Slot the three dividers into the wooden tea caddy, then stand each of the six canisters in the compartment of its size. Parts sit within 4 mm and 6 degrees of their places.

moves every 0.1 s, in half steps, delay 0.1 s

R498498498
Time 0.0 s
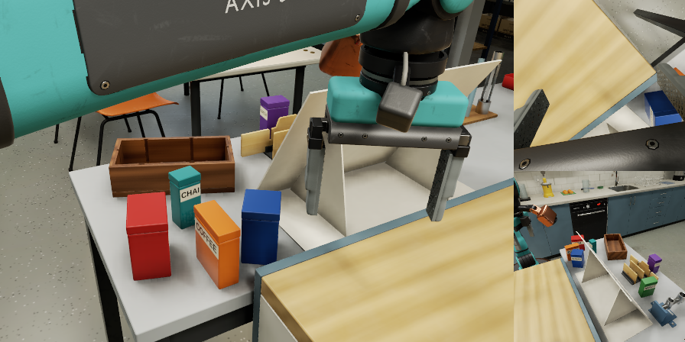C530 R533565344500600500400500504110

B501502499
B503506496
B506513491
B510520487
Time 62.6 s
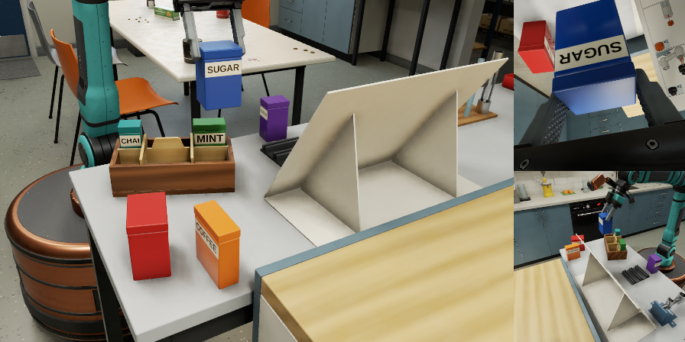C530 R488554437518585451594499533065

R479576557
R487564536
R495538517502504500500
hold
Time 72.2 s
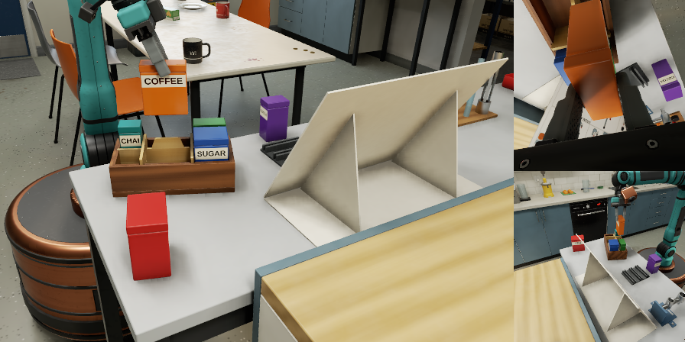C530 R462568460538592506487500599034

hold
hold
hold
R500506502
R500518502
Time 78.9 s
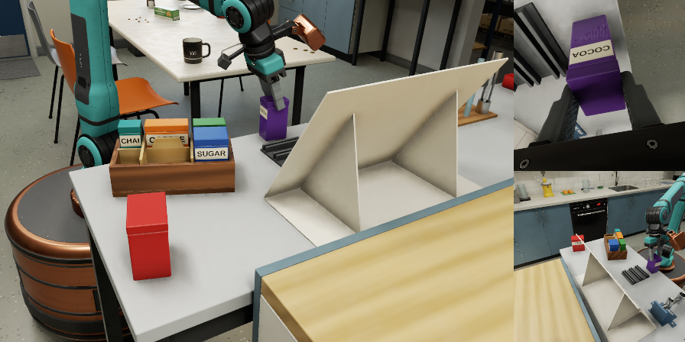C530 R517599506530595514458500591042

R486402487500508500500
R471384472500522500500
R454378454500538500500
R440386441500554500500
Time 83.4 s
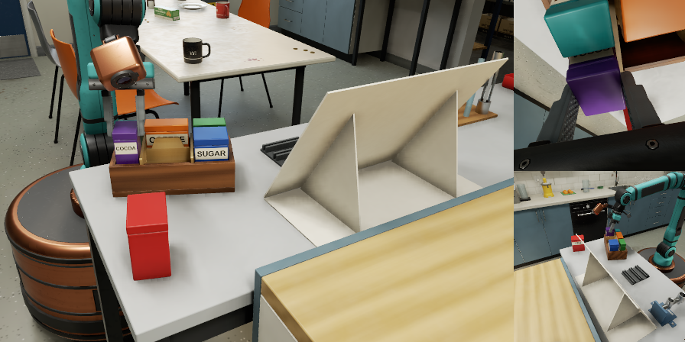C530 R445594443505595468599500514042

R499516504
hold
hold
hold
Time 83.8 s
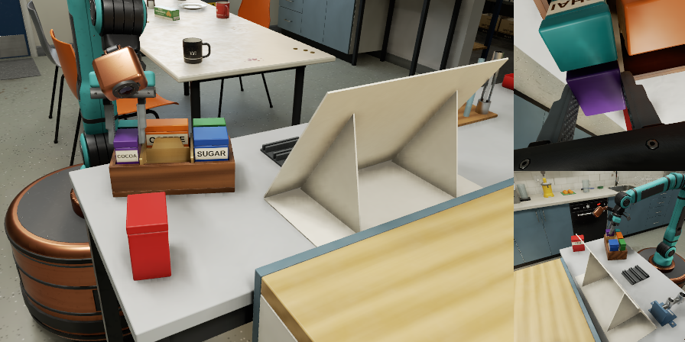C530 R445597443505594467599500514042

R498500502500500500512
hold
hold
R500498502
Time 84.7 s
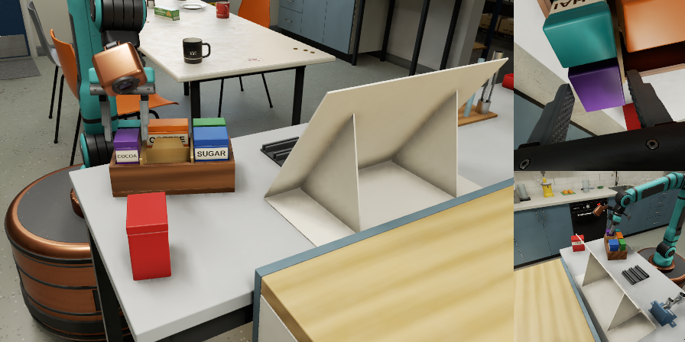C530 R444595444505594467599500514054

R521436455
R532454419498498500507
R540474390498496500500
R545488376496494499506
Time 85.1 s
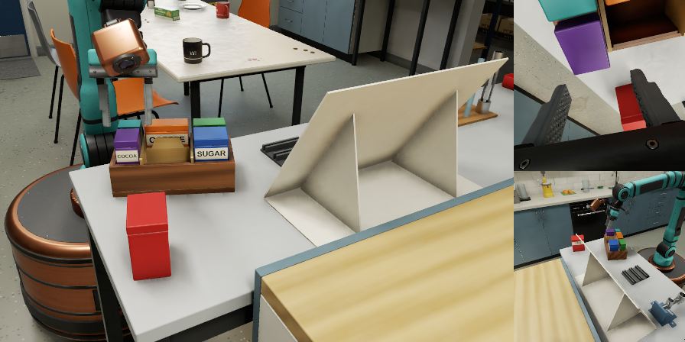C530 R448586437505594467599500515061

R543492374496492499500
R545496374494492499507
R543498374
R543502376494494499507
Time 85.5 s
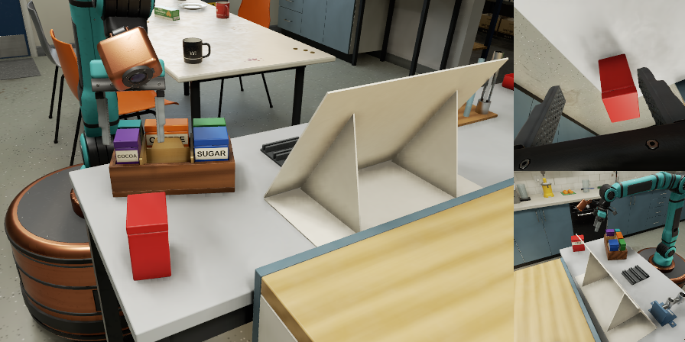C530 R456585417506594466598500519074

R539506383
R535512397496496499500
R528516420
R520520443498498500500
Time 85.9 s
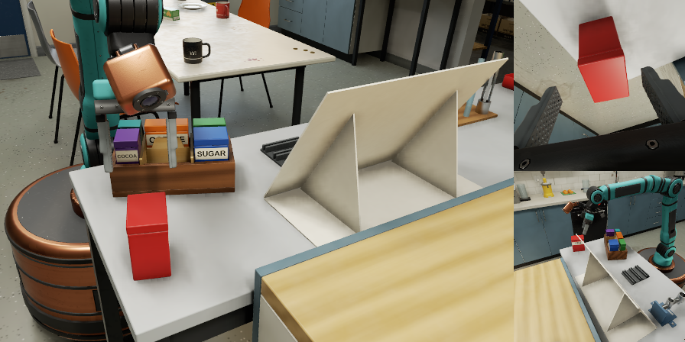C530 R462586398507593465598500521081

R511514467
hold
hold
hold
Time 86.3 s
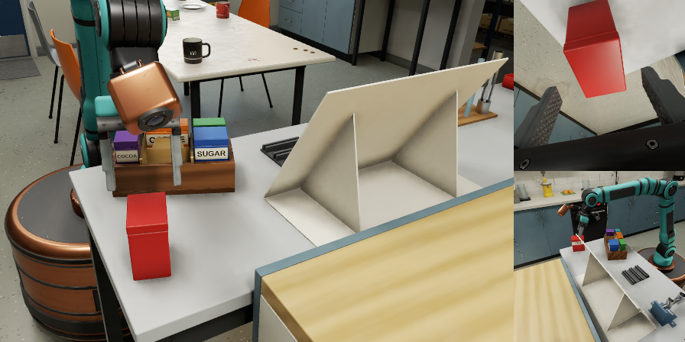C530 R464589392508593464598500522081

R500508498
R502520492
R503534486498500500500
R503542484
R503540486
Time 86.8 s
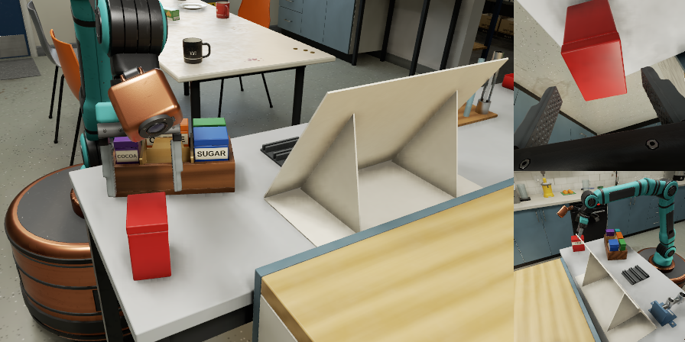C530 R465592391508593464598500522081

R502532488
R501520494
R498508498500500500460
R498500502500500500460
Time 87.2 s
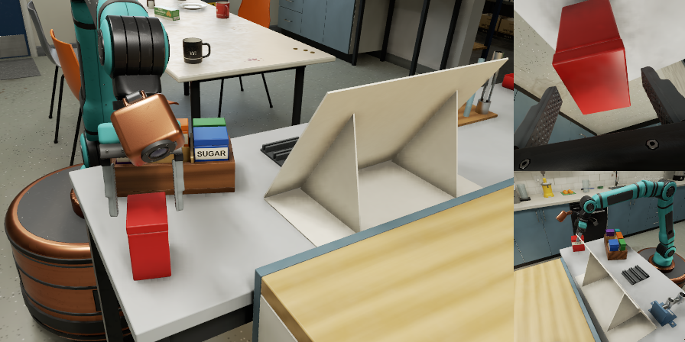C530 R465598388508593463598500522081

R498496502500500500460
R500496502500500500460
R500496502500500500490
R500496502500500500490
R499494504500500500490
R499480504
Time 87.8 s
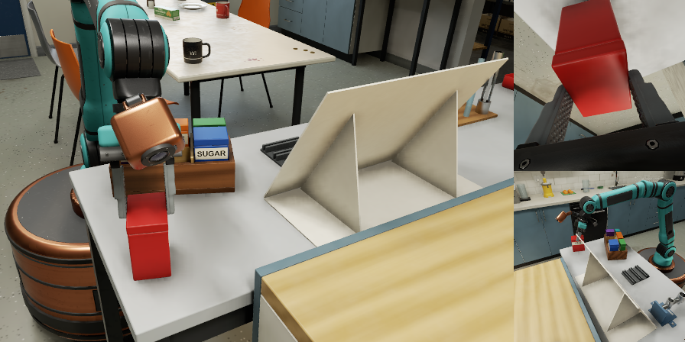C530 R465598388508593464598500522056

R499462504
R498434510498494500500
R498414520498488500500
R498402540498470500500
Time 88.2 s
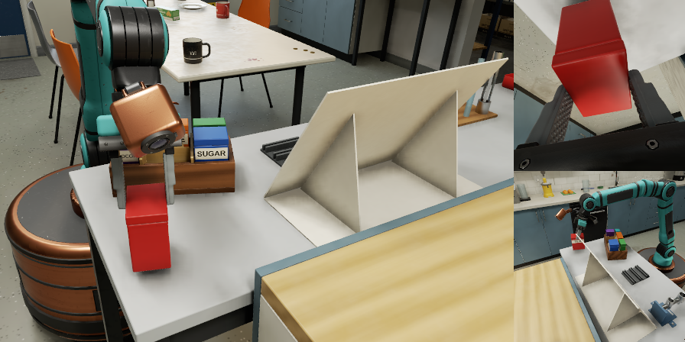C530 R465593389508593464597500523056

R498406561500454500500
R500420573500440500500
R499432577500434498500
R501442580500430498500
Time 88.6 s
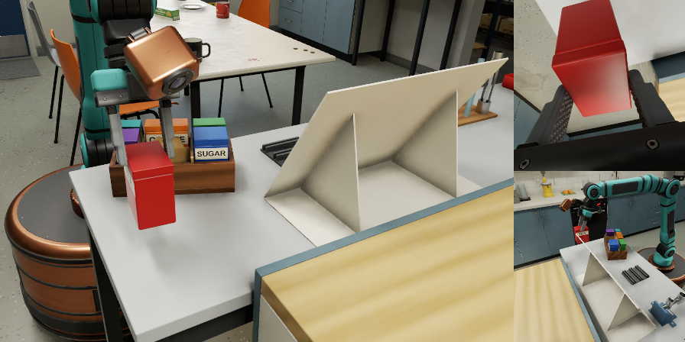C530 R465579397517593466589501546056

R498448581500430498500
R497454585500430500500
R497456587500430500500
R497458589502430500500
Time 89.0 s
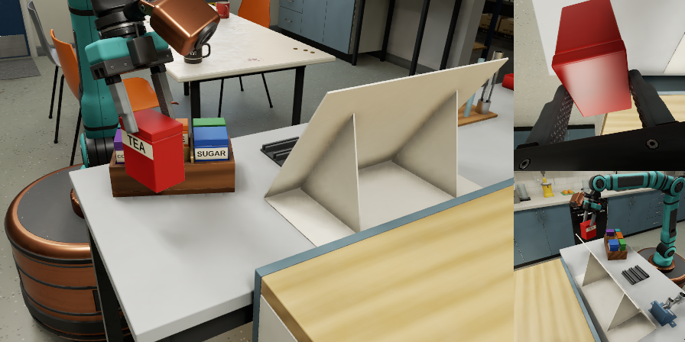C530 R465571410528593475565501576056

R497460589502430500500
R496462591502430500500
R496466593502430500500
R493468597502430500500
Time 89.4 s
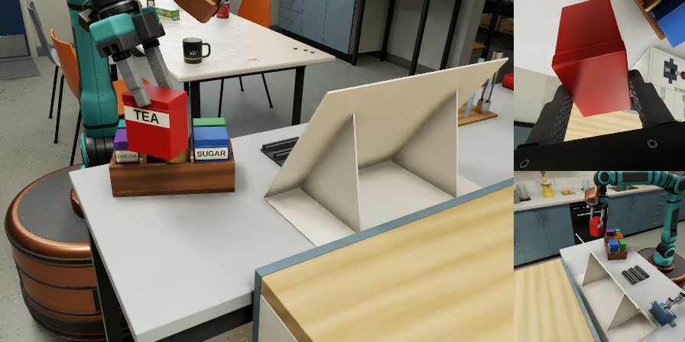C530 R465565424535593487531501595056

R493474598502432500500
R492486600502442500500
R493500598502454500500
R493518578502470500500
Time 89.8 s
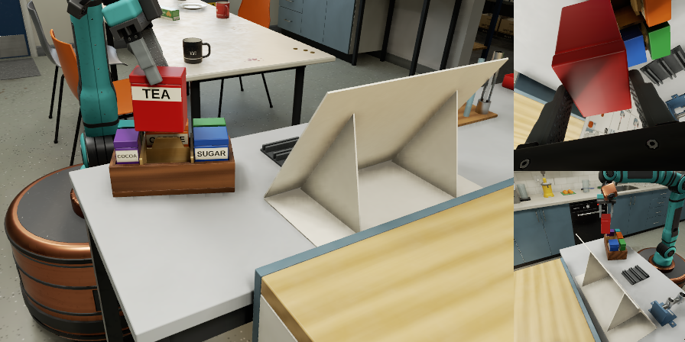C530 R464562439537593501496501600056

R494528552
R495526524
R498514510
hold
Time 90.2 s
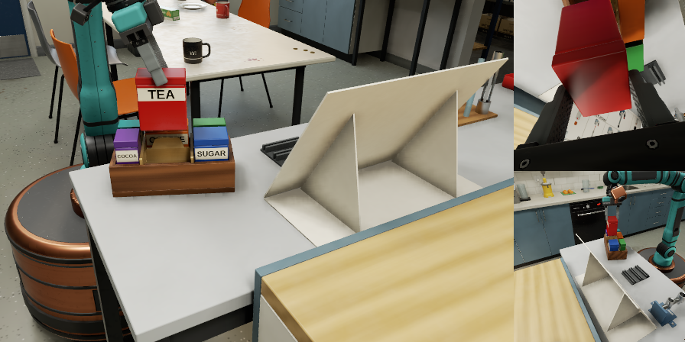C530 R463566447537593505486500599056

hold
hold
R499506504
R501516504
R501534504
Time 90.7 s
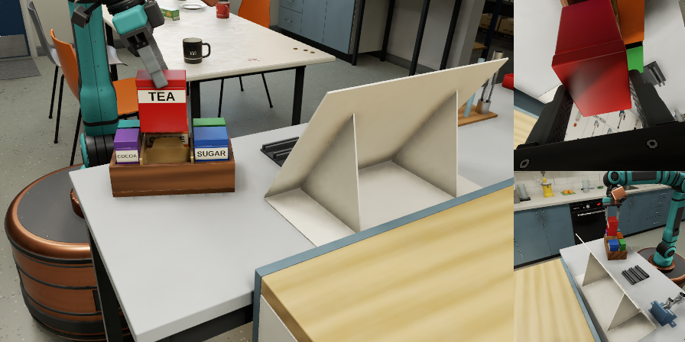C530 R463567447536593505486500599056

R502544502
R500550502
R500548502
R497546504
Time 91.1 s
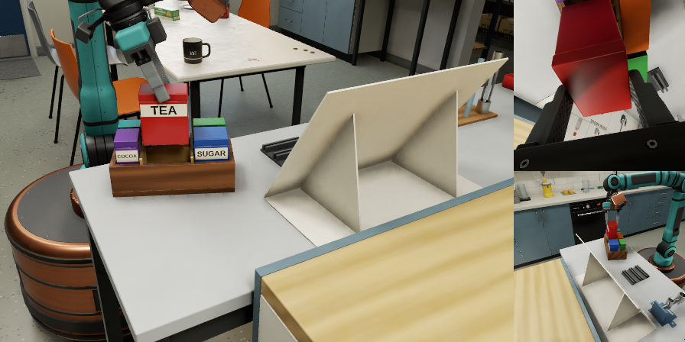C530 R463574447536593505486500599056

R497542504
R498540502
R500540502502500498500
R500544500
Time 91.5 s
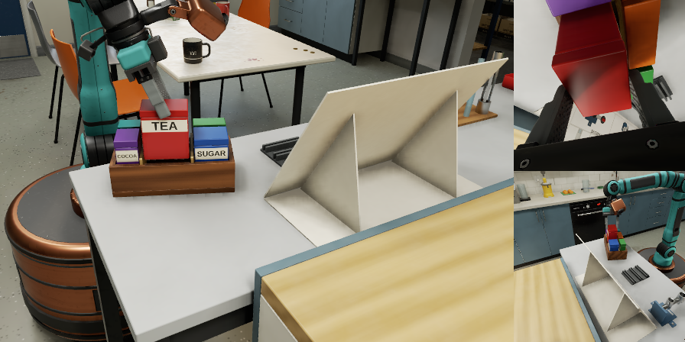C530 R463582447536593505486500599056

R498548498504500499500
R498544500
R498538500
R500530502
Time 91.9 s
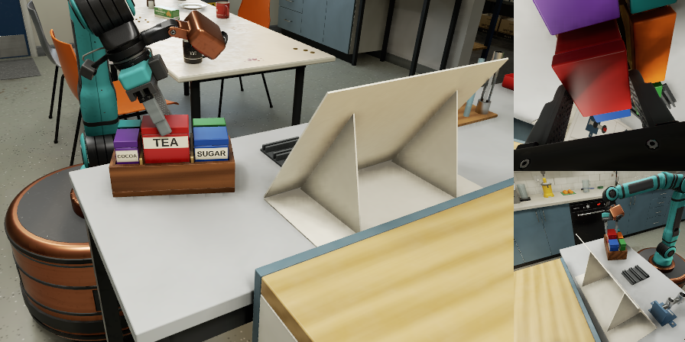C530 R463590446537593507486498599056

R500526502
R497522504
R498516502
hold
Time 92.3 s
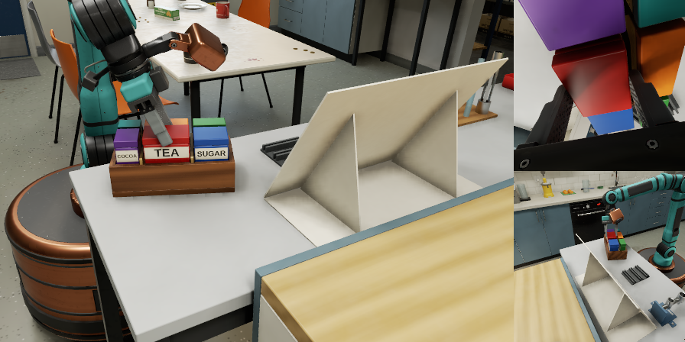C530 R463594446537593507486498599056

hold
hold
hold
R499498504500500500510
R499498504500500500504
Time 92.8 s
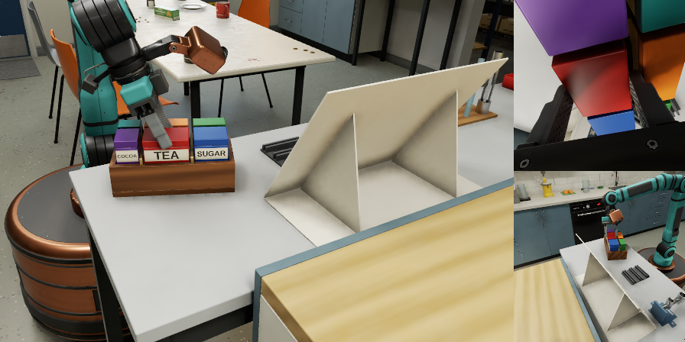C530 R463595446537593507486498599056

hold
hold
R495490503
R490474500
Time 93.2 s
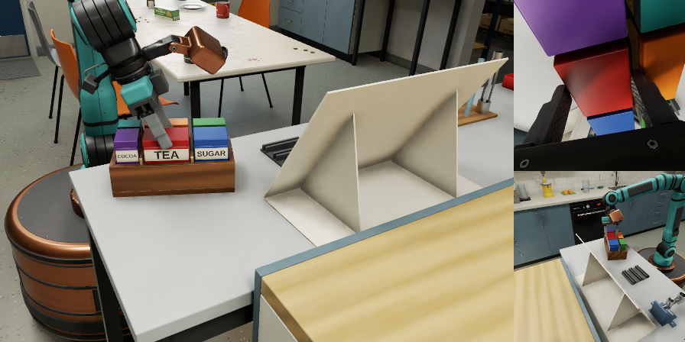C530 R463595447537593507486498599060

R480452498
R472430497
R464410495
R458394496
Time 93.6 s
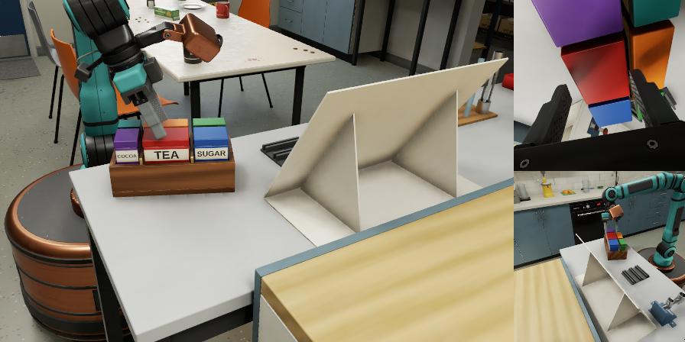C530 R460588446537593507486498599060

R454388495500500500540
R456392495500500500540
R462408497500500500540
R472428497500500500520
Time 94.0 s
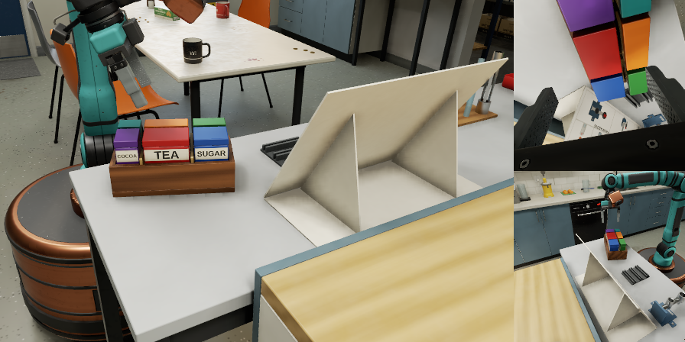C530 R454571445537593507486498599101

R482450500
R490472500
R494486501
hold
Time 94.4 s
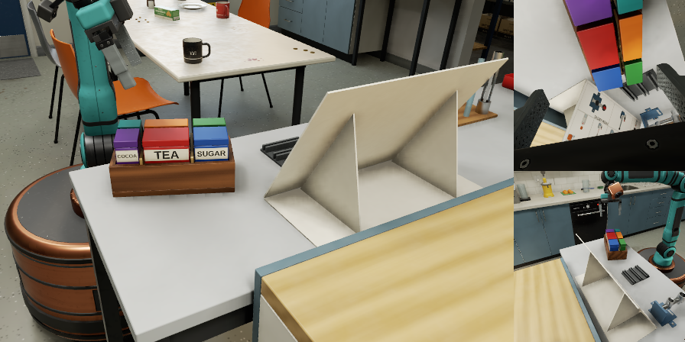C530 R451564444537593507486498599110

hold
hold
hold
hold
